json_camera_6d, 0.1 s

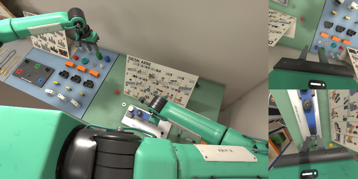R 124 156 809, 11 42 90, 45 -83 33, 25. L -235 -231 856, 11 42 90, -95 -23 22, 37. Base. Camera 968, -11 -42 -90
{"right": {"position": [0.124, 0.156, 0.809], "rotation": [-0.887, -0.369, 0.278, 0.449, -0.831, 0.329], "gripper": 0.025}, "left": {"position": [-0.235, -0.231, 0.856], "rotation": [-0.300, 0.877, -0.376, -0.948, -0.228, 0.223], "gripper": 0.037}, "base": [0.000, 0.000, 0.000]}

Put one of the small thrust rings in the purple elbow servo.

{"right": {"position": [0.124, 0.158, 0.813], "rotation": [-0.887, -0.369, 0.279, 0.449, -0.831, 0.327], "gripper": 0.000}, "left": {"position": [-0.235, -0.231, 0.856], "rotation": [-0.300, 0.877, -0.376, -0.948, -0.228, 0.223], "gripper": 0.037}, "base": [0.000, 0.000, 0.000]}
